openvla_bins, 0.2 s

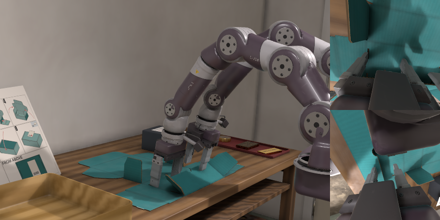R 97 167 1610, -22 93 29, -78 -35 52, 47. L 1 207 1538, -16 95 26, 60 -12 79, 94. Base. Camera 503, 5 -98 -18

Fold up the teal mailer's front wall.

127 130 129 128 128 128 126 128 128 128 128 128 128 255 128 128 128
